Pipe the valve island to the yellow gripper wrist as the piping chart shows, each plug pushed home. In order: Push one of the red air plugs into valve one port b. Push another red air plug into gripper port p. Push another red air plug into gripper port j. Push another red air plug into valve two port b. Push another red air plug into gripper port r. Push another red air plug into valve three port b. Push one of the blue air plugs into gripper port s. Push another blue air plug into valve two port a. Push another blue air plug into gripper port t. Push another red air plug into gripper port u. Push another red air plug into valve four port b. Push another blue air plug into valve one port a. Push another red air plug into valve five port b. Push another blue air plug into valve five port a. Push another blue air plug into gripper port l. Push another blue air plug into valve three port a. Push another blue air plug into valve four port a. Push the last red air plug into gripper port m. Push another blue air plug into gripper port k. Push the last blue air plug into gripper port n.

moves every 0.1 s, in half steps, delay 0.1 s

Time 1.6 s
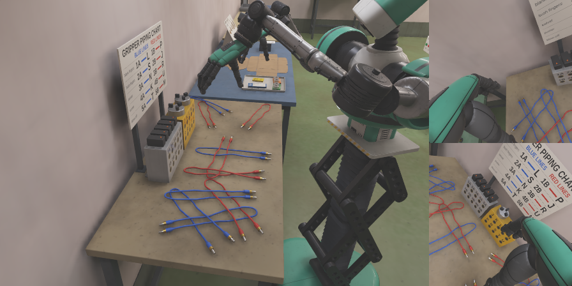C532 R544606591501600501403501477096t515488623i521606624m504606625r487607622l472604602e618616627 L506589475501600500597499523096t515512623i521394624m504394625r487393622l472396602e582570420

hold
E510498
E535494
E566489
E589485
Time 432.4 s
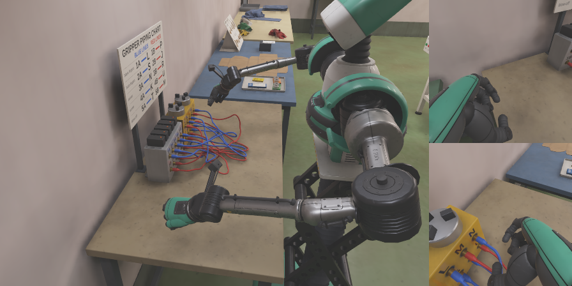C532 R500663601449584482492516598034t515513612i515582613m507543574r490540566l478539559e606602602 L480660415511587549598500479012t518472606i517433608m506457574r490460566l478461560e569590350

R557444405516474497500
R557446405518474497500
R555450408516476499500
R548456421513480502500t501500500
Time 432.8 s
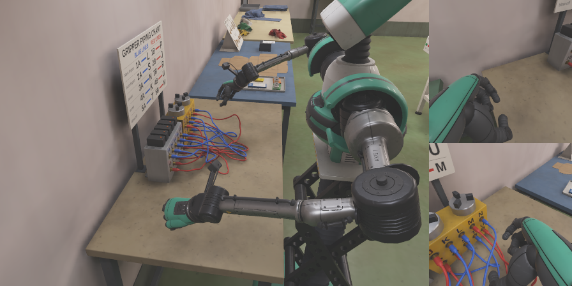C532 R510653584453587484476505597040t514509615i515585616m507543574r490540566l478539559e614591603 L480660415511587549598500479012t518472606i517433608m506457574r490460566l478461560e569590350

R534468444509486502500
R520482466506490501500
R507492484
hold
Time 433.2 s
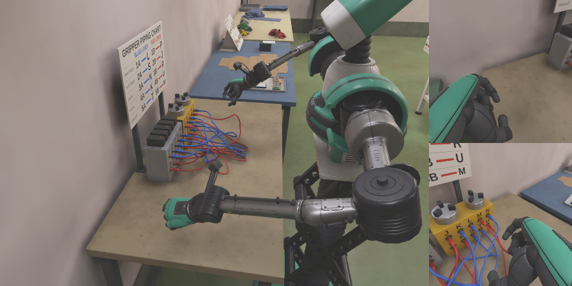C532 R515648576453587485469500595040t515509615i515585616m507543574r490540566l478539559e617588603 L480660415511587549598500479012t518472606i517433608m506457574r490460566l478461560e569590350

hold
hold
hold
hold
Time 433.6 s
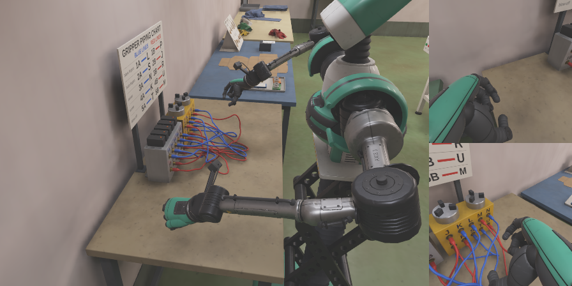C532 R515648576453587485469500595040t515509615i515585616m507543574r490540566l478539559e617588603 L480660415511587549598500479012t518472606i517433608m506457574r490460566l478461560e569590350

hold
hold
hold
hold
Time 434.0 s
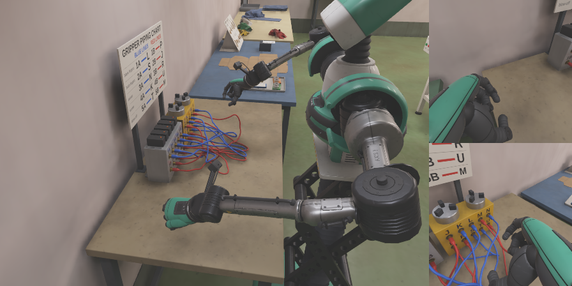C532 R515648576453587485469500595040t515509615i515585616m507543574r490540566l478539559e617588603 L480660415511587549598500479012t518472606i517433608m506457574r490460566l478461560e569590350

done
